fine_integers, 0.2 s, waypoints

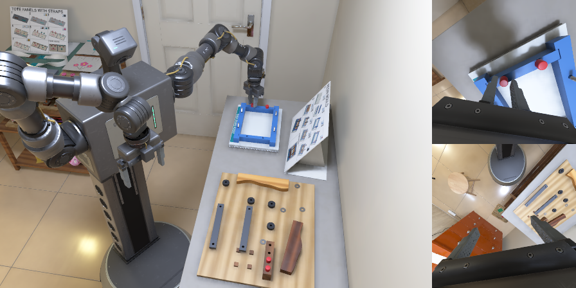R 364 -130 495, 0 0 -100, 0 100 0, 110. L 10 794 71, 0 0 -100, 99 -11 0, 27. Base. Camera 1043 -508 1282, -53 52 -67, 71 70 -1
36416,-13002,49470,8,-31410,-2,11000,1007,79408,7115,23377,20923,-25,2744,0,0,0

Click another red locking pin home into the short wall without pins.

36377,-13027,49488,7,-31411,-11,11000,3825,76570,11115,23435,20904,-85,3844,-5,5,0
